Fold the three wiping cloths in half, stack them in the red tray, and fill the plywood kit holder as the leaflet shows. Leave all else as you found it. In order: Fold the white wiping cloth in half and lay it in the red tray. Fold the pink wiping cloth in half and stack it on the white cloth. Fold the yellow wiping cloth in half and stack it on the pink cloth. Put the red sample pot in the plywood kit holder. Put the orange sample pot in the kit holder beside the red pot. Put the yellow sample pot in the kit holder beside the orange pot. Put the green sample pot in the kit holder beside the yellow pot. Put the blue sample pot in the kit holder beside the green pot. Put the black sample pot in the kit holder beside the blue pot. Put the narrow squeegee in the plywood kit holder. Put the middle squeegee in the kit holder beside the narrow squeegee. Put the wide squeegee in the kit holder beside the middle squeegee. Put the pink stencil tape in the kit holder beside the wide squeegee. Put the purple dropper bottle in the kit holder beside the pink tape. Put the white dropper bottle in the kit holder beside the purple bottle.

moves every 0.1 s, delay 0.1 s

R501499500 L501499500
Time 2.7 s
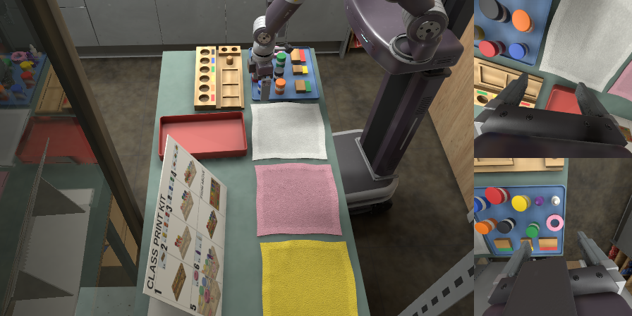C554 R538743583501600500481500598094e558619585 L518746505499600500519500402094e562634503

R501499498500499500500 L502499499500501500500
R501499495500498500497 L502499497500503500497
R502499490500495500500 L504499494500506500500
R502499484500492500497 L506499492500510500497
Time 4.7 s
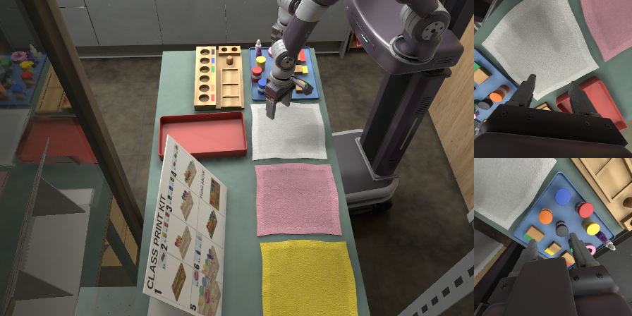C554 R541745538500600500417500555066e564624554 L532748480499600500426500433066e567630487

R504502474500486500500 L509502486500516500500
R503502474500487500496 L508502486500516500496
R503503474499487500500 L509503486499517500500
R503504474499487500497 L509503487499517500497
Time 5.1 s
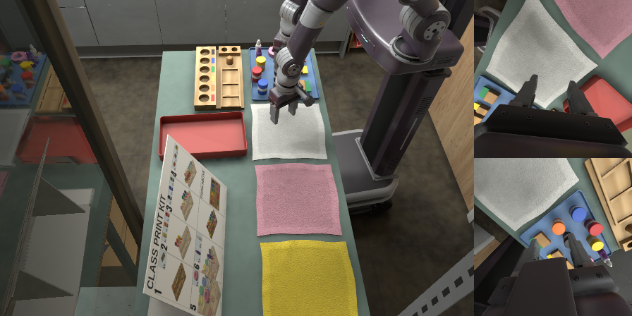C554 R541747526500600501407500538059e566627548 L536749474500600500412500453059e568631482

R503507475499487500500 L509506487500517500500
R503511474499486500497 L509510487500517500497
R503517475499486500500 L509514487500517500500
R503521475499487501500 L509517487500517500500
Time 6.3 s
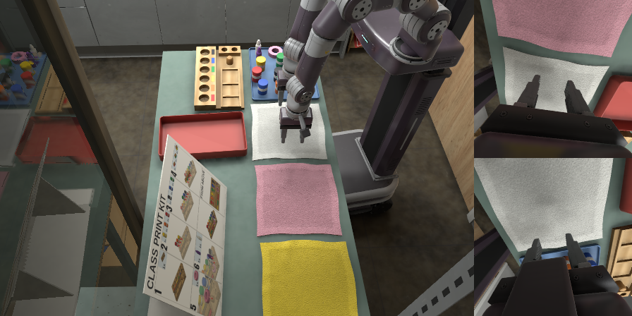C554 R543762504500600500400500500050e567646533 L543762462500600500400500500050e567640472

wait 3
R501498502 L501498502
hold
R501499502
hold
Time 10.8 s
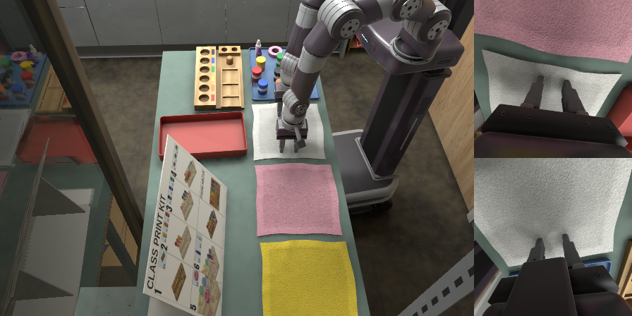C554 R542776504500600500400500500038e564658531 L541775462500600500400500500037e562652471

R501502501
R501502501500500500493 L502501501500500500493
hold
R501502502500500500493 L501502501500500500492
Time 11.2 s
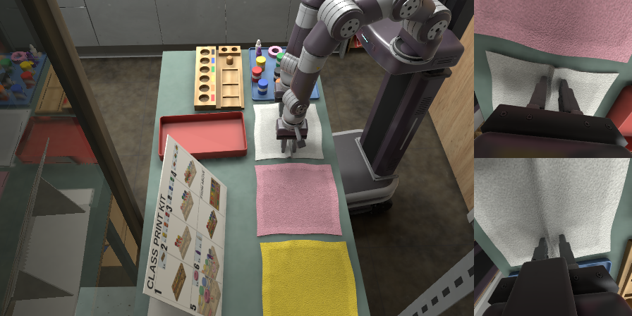C554 R542776504500600500400500500026e564658531 L541775462499600500400499500026e562652471

hold
R501502502500500500490 L501501501500500500492
R501502502500500500490
R501502502500500500494 L501501501500500500494
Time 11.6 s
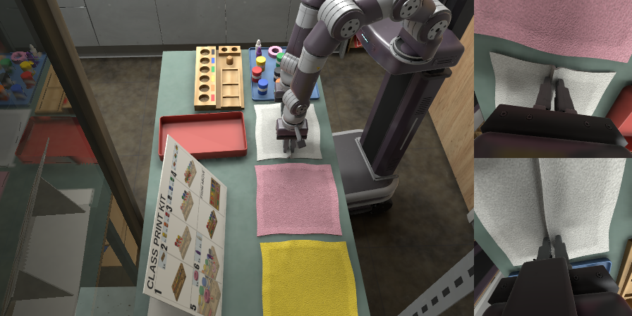C554 R542776504500600499400500500012e564658531 L541775462499600500400499500013e562652471

R501502502500500500494 L501501501500500500494
hold
hold
hold
R501502502500500500490
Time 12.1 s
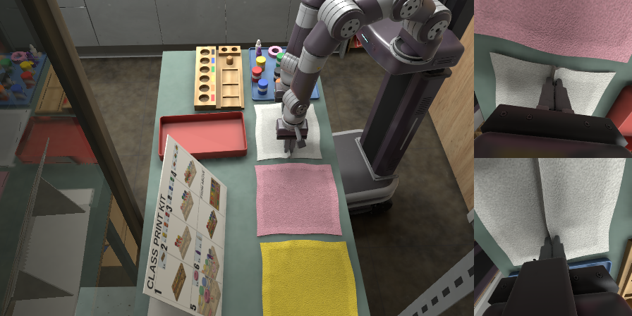C554 R542776504500600499400500500006e564658531 L541775462499600500400499500007e562652471

hold
hold
L501502501
hold
L501501501
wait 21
L501502501
hold
L501501501
hold
hold
hold
hold
hold
hold
hold
hold
hold
hold
hold
hold
hold
L501502501
hold
L501501501
hold
hold
hold
R501500502 L501499501
R501496502501500500500 L501495501
R501490501 L501489501500501499500
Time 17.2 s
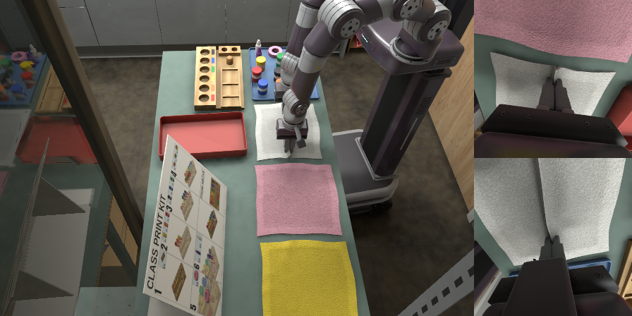C554 R542776505500600500400500500005e564657531 L541775462499600500400499500006e563652471

R501483501 L501483501
R501478502500501500500 L501477501
R501474502 L501475501500501500490
R501473501 L501474501
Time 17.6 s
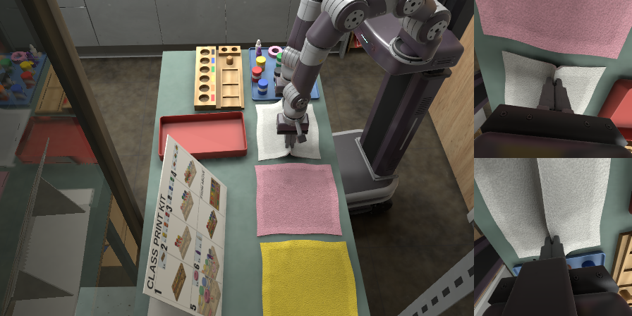C554 R542767505499600500400499501005e566650532 L541766462500600500400500501005e565644472

R501474501501501500500 L500474501
R501475501 L500474501
R501475501 L500475501500501499500
R502474501500502499500 L500475501500502499500
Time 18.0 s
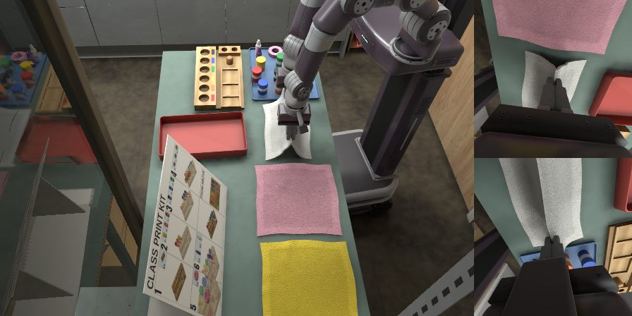C554 R542757504499600500400499502005e568642535 L541756462500600500400500502005e569635474

R505475500500504499500 L500475501500504500500
R509476500500507500500 L498476500500507500500
R512478499500509500500 L497477499500510500500
R514481498500512500500 L497480500500512500500
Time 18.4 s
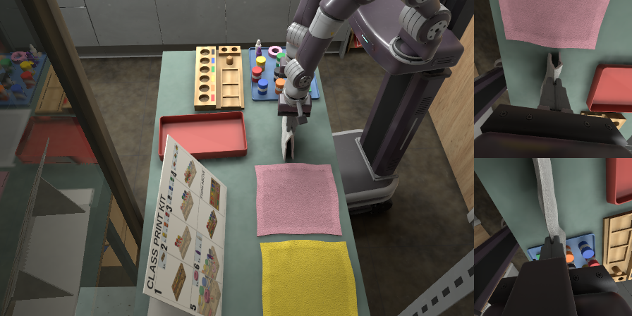C554 R545747504499600500401499511005e571633537 L540746462500600500401500511005e572628476

R516484497501513499500 L496484501500513500500
R516487497500514499500 L495488501500514500500
R516490496500514500500 L496490501500514500500
R516492496500514500500 L496492501500514500500
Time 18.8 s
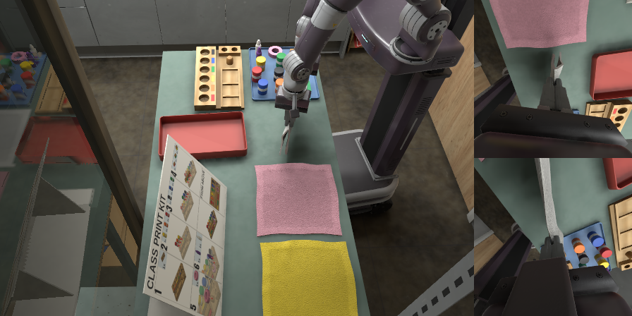C554 R551741502500600500405500530005e576629537 L538740462500600500405500530005e574625477

R516493495500514500500 L496492502500514500500
R516494494500514500500 L496494502500514500500
R515495494500514499500 L497495502500514500500
R515496494500514499500 L497496503500514500500
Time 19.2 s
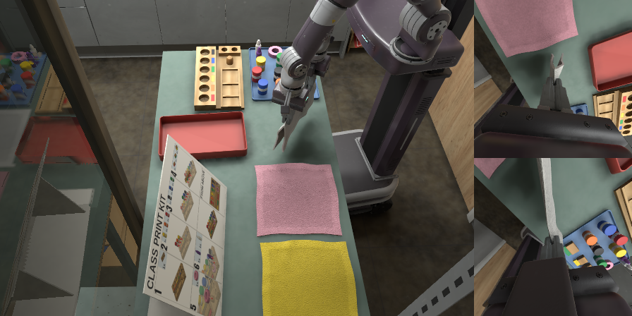C554 R557739499500600501413499549005e580627536 L537738462501600500413501549005e574624477

R515497493500514500500 L497496503500514500500
R514498493500513500500 L497497503500512500500
R512498494500511500500 L498498503500511501500
R508499497500507499500 L499498502500508501500
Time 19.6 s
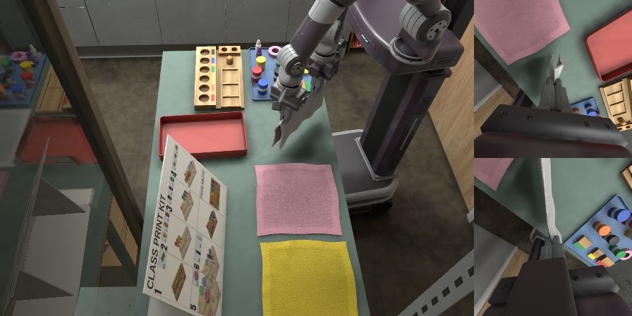C554 R562738495499600501423499564005e584627534 L535737463501600500423501564005e574624478

R505499499500504499500 L499498502500505501500
hold
R502500501500501500500
hold
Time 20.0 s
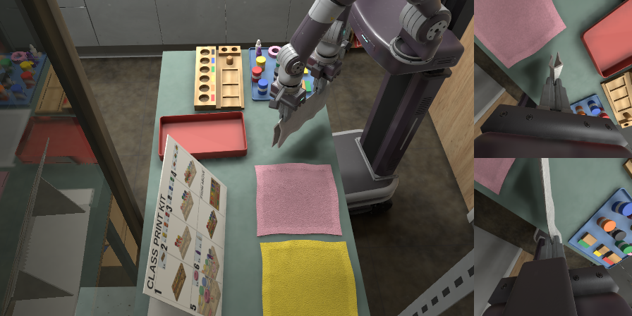C554 R563738494500600500426500567005e584627534 L535737463500600500426500567005e574624478

hold
R501499502
L500499500499500500500
hold
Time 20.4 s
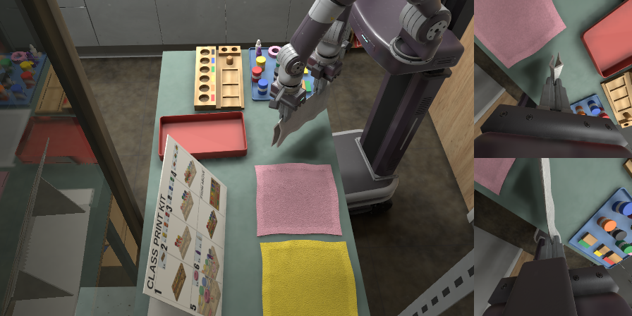C554 R564738494500600500426500567005e584627534 L535737463501600500426500567005e574624478

L500499501
hold
hold
hold
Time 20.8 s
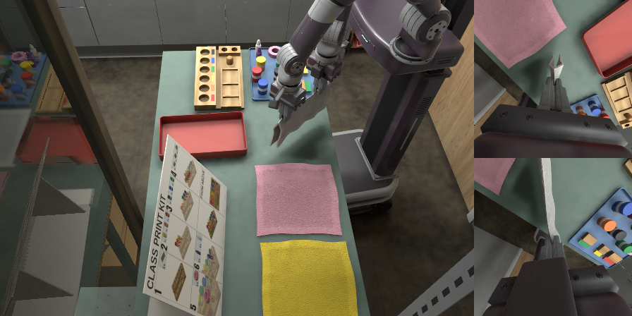C554 R564738494500600500426500567005e584627534 L535737463501600500426501568005e574624479

hold
hold
hold
hold
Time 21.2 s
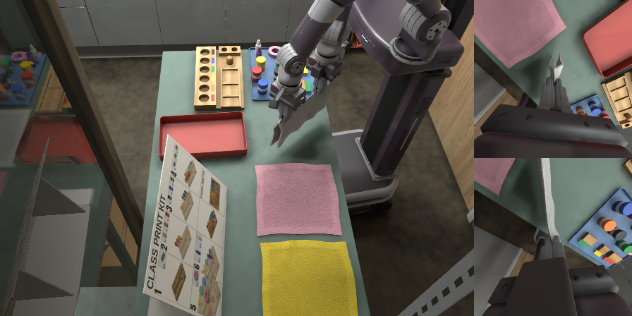C554 R564738494500600500426500567005e584627534 L535737463501600500426501568005e574624479

hold
hold
hold
hold
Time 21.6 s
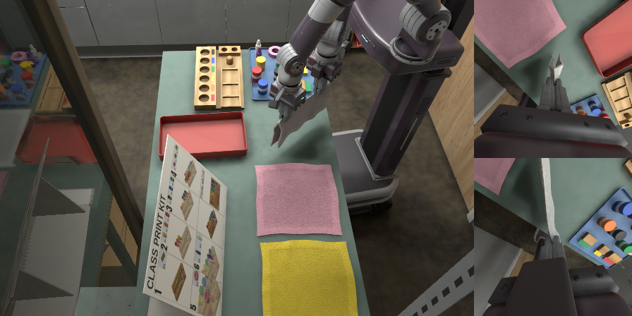C554 R564738494500600500426500567005e584627534 L535737463501600500426501568005e574624479

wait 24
B501503497
B505512488
B511524476
B517536464
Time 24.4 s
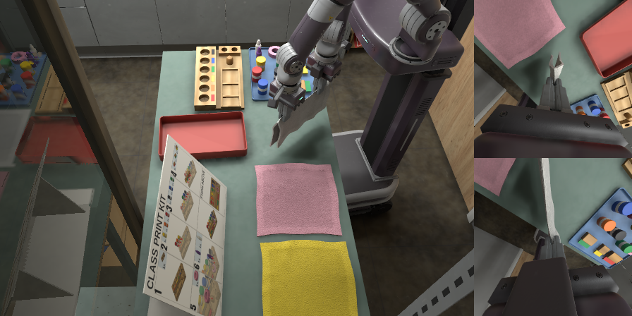C554 R562738494499600500428500569005e583627531 L533736464501600499428501569005e570624476

B522546454
B526553447
B528556444
B529557443
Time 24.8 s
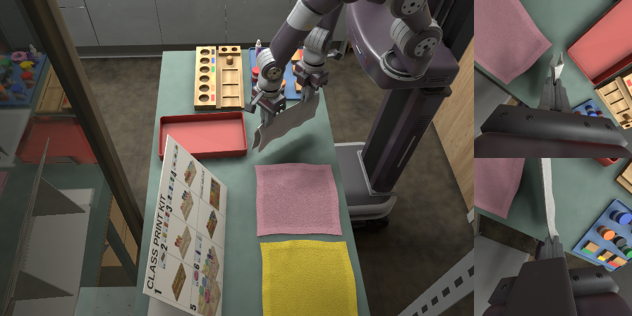C554 R549738482500600500438499578005e574627516 L515737456501600500438501578005e553624463

B527554445
B524548450
B519540459
B514529470
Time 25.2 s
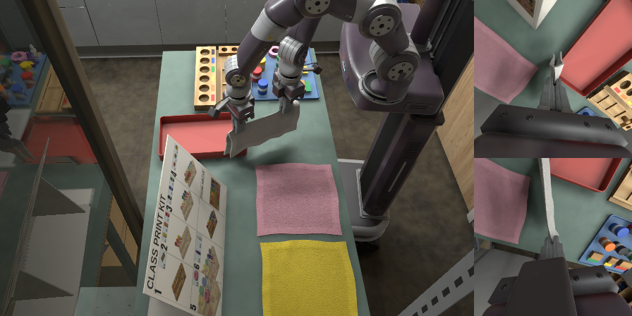C554 R532738473500600501451499587005e563627503 L495737452501600500451501587005e535624454

B508517483
hold
hold
B500500500
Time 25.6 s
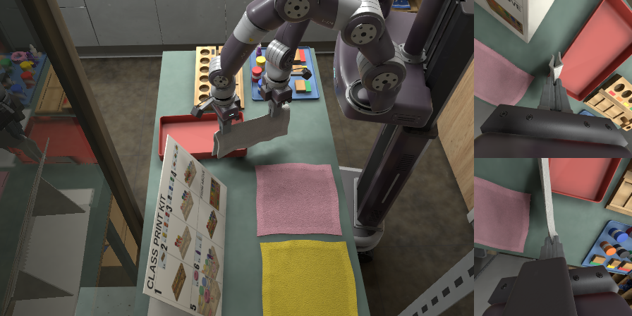C554 R527738471500600501454500589005e561627501 L489737452501600500455501589005e531624453

B501502498
B501504496
B502505496
B502505495
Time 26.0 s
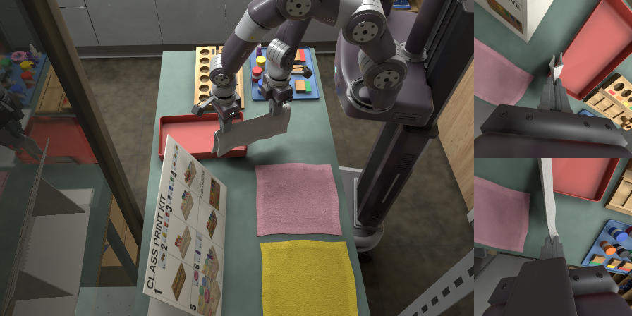C554 R527738471500600501455500589005e560627500 L489737452501600500455501589005e530624452

B503505494
B503506493
B503507493
B503508493
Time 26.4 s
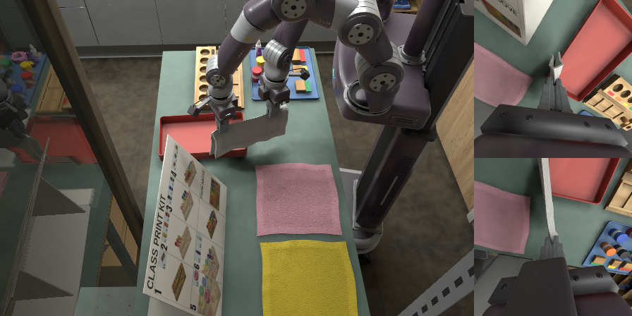C554 R525738470500600500457500590005e558627499 L487737452501600499457501590005e528624451

B504509492
B504509491
B504509491
B504509491
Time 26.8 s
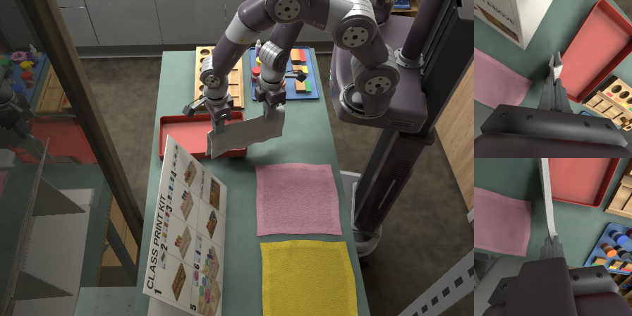C554 R522738469500600501459499591005e556627497 L483737452501600500459501591005e524624450

B504510490
B504510490
B505510490
B505510490
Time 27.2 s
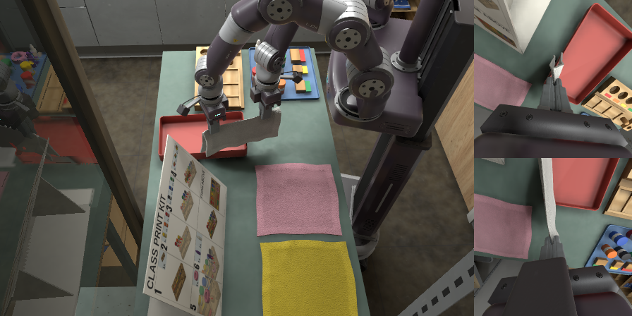C554 R519738468500600501461500592005e554627495 L480737452501600500462501592005e521624449

B504510490
B504510490
B505510490
B505510490
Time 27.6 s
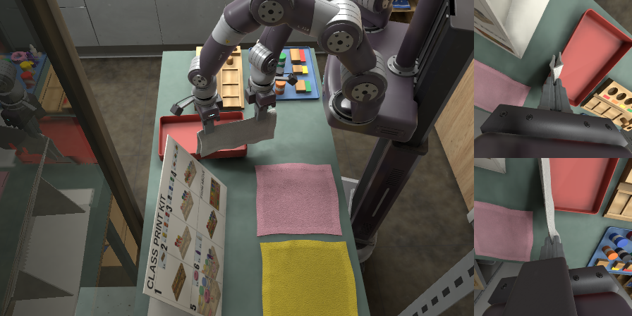C554 R515738467500600501464500593005e551627492 L476737452501600500464501593005e517624448

B504509491
B504509491
B503509492
B503508492
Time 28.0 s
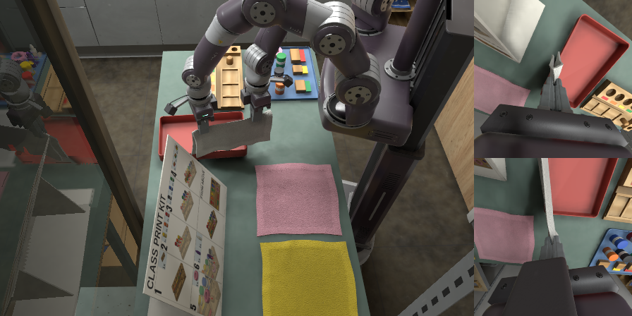C554 R512738466500600501467500594005e549627491 L472737452501600500467501594005e513624447

B503507493
B503506494
B503506494
B502505495
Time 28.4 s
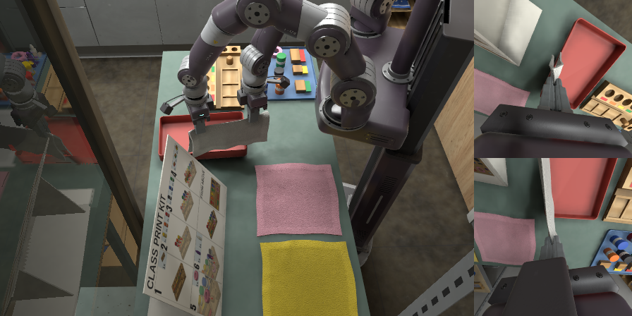C554 R510738465500600501468499595005e547627489 L470737452501600500469501595005e510624446

B502504496
B501503497
B501503497
hold
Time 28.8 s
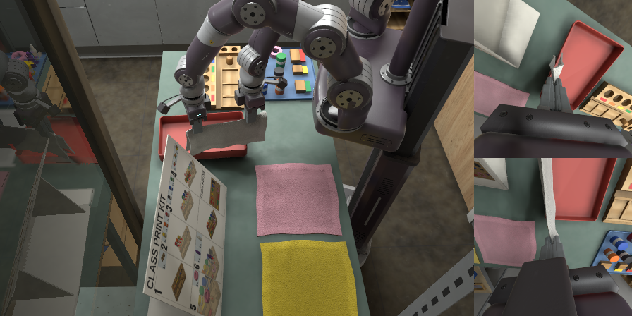C554 R508738465500600501470499595005e546627489 L468737452501600500470501595005e509624446

hold
hold
hold
hold
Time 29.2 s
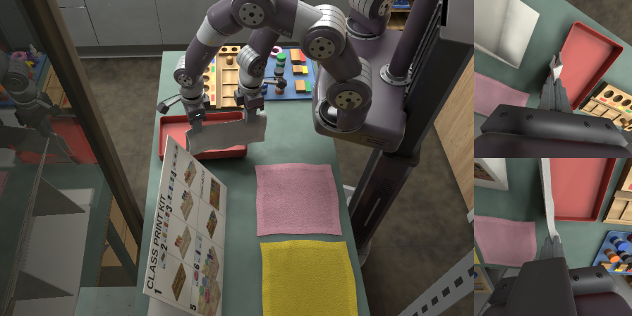C554 R508738465500600501470500595005e546627489 L468737452500600500470501595005e509624446

hold
R501499500 L501499500
hold
hold
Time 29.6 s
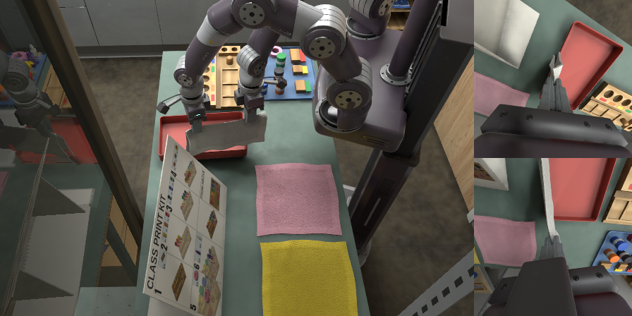C554 R508738465500600501470499595005e546627488 L468737452500600500470501595005e509624446

hold
hold
hold
hold
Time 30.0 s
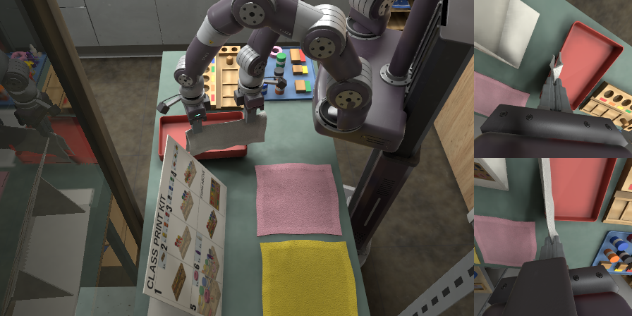C554 R508738465500600501470500595005e546627488 L468737452500600500470501595005e509624446

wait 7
R500499499 L499499500
R498499498500501500500 L497499499500501500500
R494499495500503500500 L493499498500503500500
R491499492500504500500 L489499498500504501500
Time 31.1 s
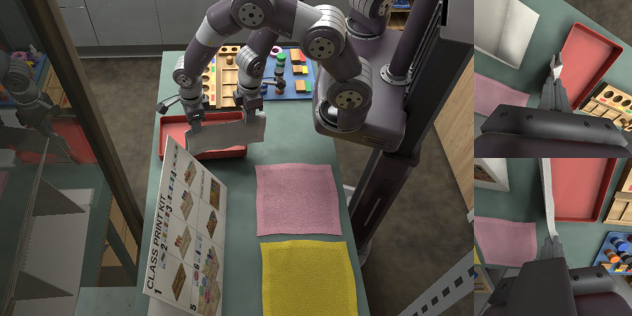C554 R507738464500600501471499596005e545628488 L466737452501600500471501596005e508625445

R488499490500505500500 L486499497500505501500
R487499490499505500500 L485499496500505500500
R486499489499506500500 L483499496500505501500
R486500489500506500500 L483499497500506501500
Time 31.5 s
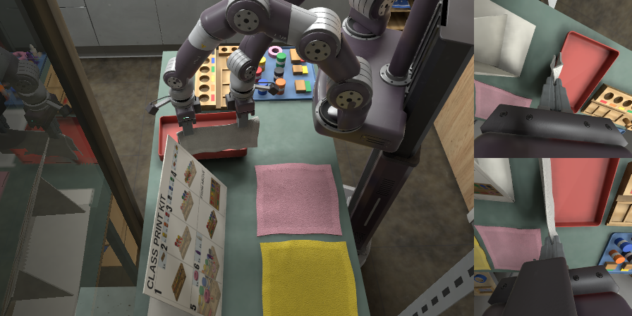C554 R500738459501600500478500598005e543632486 L460737450501600500478500598005e505628444

R485500490500506501500 L483499498500506501500
R485500490499505501500 L483500498500506501500
R485500490499506500500 L483500498500506501500
R486501491500506500500 L484501499500505501500
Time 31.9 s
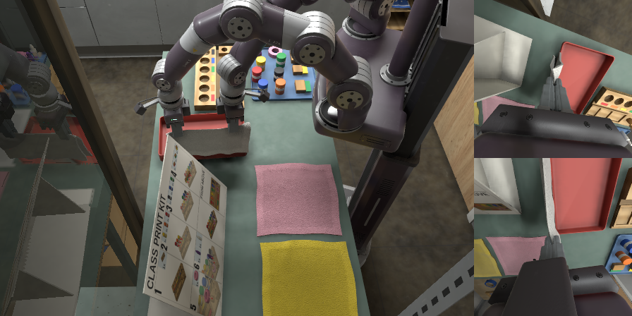C554 R493738454500600500486500599005e540638484 L452737449500600500487500599005e502632444

R489506494500504500500 L487506500500504501500
R493511498499503500500 L491511502500503501500
R497516502 L496515503
R500517505 L499516505
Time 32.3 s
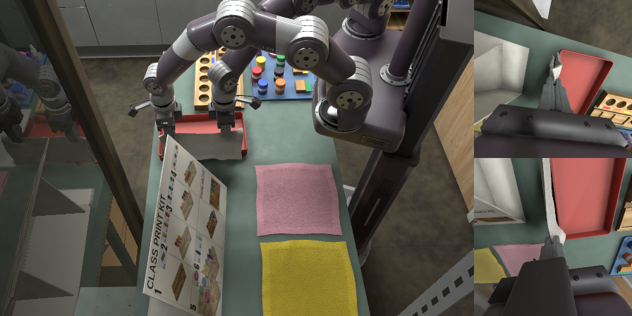C554 R489743453500600500491500600005e537644483 L448742449500600500491500600005e498637444

R501517508 L501516508
R501517511 L501515510
R501514514 L500513513
R500512516 L499511515
